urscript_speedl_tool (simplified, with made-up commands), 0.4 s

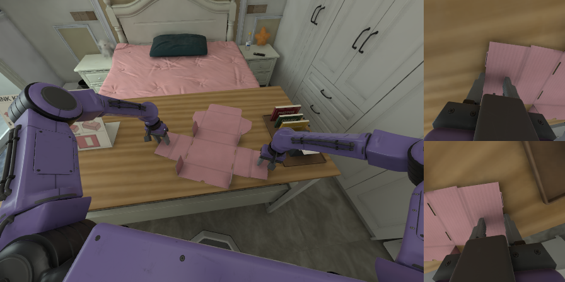R 254 655 348, -9 100 3, 96 9 -25, 42. L -261 655 484, 9 100 -2, 96 -9 -26, 42. Base. Head 10 53. Camera 680, 0 80 60, 100 0 0

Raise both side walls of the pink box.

right: speedl(in_tool([0.001, -0.074, -0.087, 0.00, 0.00, 0.00]), a=5)
right: rq_move(147)
left: speedl(in_tool([0.001, 0.074, -0.088, 0.00, 0.00, 0.00]), a=5)
left: rq_move(145)
set_base([0.000, 0.000, 0.000])
set_head([0.00, 0.00])
